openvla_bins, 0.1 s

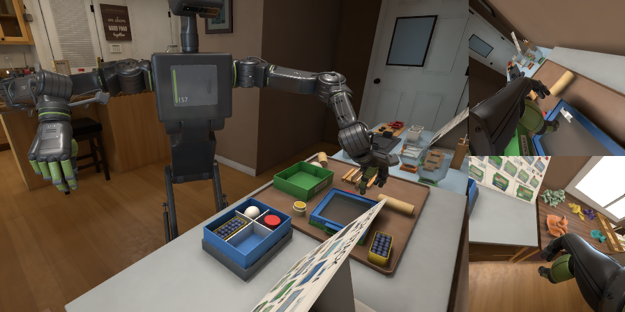R -377 59 593, -3 89 46, 29 45 -85, 17, tips 15 31 125, 24 63 125, 6 63 125, -10 41 66, -21 39 60. L 431 97 807, 8 87 49, -87 30 -40, 58, tips 15 -10 124, 24 -83 125, 6 -84 125, -10 -40 66, -21 -39 59. Base. Camera 512, 0 -92 -40

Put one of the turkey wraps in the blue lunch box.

128 128 128 128 128 128 45 128 128 128 128 128 128 128 128 128 128 128 128 128 128 128 143 128 137 127 118 122 154 128 128 128 128 128 128 128 128 128 128 128 128 128 128 128 128 128 128
